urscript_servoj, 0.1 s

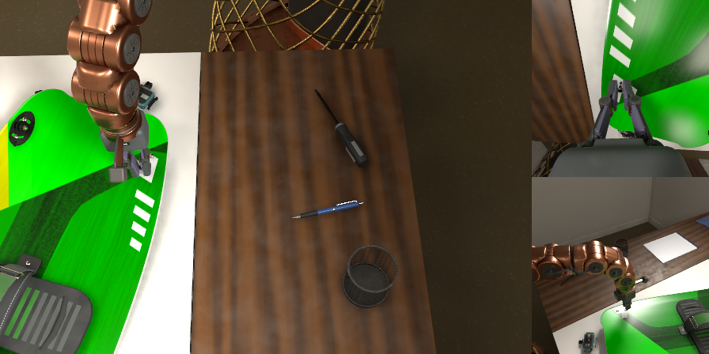R joints -11 28 -7 2 5 28 157, 735 295 86, 3 9 -100, 75 -66 -4, 8. Torso joints 628. Camera 954 839 1082, -32 -33 -89, -69 72 -1
servoj([-0.1897, 0.4963, -0.1263, 0.0305, 0.0934, 0.4880, 2.7352])
rq_move(233)
set_torso([0.628])

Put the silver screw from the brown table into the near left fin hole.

servoj([-0.1901, 0.4974, -0.1261, 0.0301, 0.0927, 0.4877, 2.7352])
rq_move(255)
